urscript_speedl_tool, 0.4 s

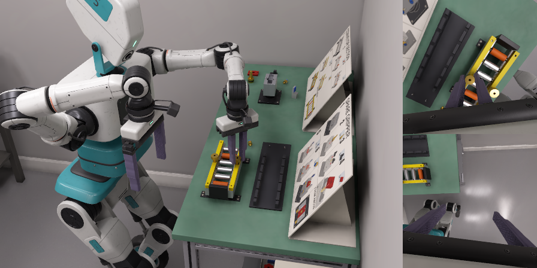R -173 811 1021, 0 100 0, -40 0 -92, 128. L 73 1017 1325, 0 100 0, -90 0 -44, 24. Base. Camera 1956, -3 57 82, 100 5 0

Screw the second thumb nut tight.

speedl(in_tool([0.000, 0.000, 0.000, 0.00, 0.00, 0.00]), a=5) # right
rq_move(0) # right
speedl(in_tool([0.001, 0.002, 0.000, 0.00, 0.00, 0.36]), a=5) # left
rq_move(255) # left
set_base([0.000, 0.000, 0.000])
